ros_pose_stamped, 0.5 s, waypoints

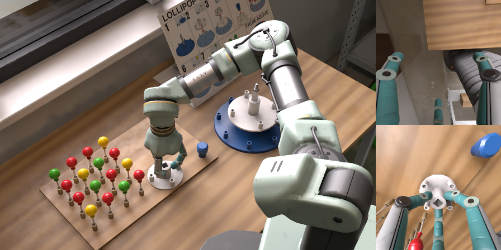R 404 -417 811, 0 0 -100, -88 48 -1, 29, tips 0 -23 148, 19 11 148, -19 12 147. L 414 180 1103, 0 0 -100, 0 -100 0, 142, tips 0 82 147, 71 -41 147, -71 -41 147. Base. Camera 87 348 1887, 21 -64 -74, -95 -31 0
right_pose: {position: {x: 0.4038, y: -0.4169, z: 0.8107}, orientation: {x: -0.510, y: 0.860, z: -0.003, w: 0.001}}
right_gripper: {position: 0.0288}
right_thumb: {thumb_x: 0.0000, thumb_y: -0.0225, thumb_z: 0.1476}
right_index: {index_x: 0.0190, index_y: 0.0112, index_z: 0.1476}
right_middle: {middle_x: -0.0194, middle_y: 0.0117, middle_z: 0.1474}
left_pose: {position: {x: 0.4145, y: 0.1804, z: 1.1028}, orientation: {x: -1.000, y: 0.000, z: 0.001, w: 0.000}}
left_gripper: {position: 0.1421}
left_thumb: {thumb_x: 0.0000, thumb_y: 0.0820, thumb_z: 0.1466}
left_index: {index_x: 0.0711, index_y: -0.0410, index_z: 0.1465}
left_middle: {middle_x: -0.0711, middle_y: -0.0410, middle_z: 0.1465}
base: {forward: 0.0000, left: 0.0000, turn_left: 0.000}

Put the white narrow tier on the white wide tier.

right_pose: {position: {x: 0.4030, y: -0.4178, z: 0.8209}, orientation: {x: -0.510, y: 0.860, z: -0.003, w: 0.001}}
right_gripper: {position: 0.0114}
right_thumb: {thumb_x: 0.0000, thumb_y: -0.0065, thumb_z: 0.1392}
right_index: {index_x: -0.0029, index_y: -0.0016, index_z: 0.1349}
right_middle: {middle_x: 0.0009, middle_y: -0.0006, middle_z: 0.1349}
left_pose: {position: {x: 0.4148, y: 0.1802, z: 1.1027}, orientation: {x: -1.000, y: 0.000, z: 0.001, w: 0.000}}
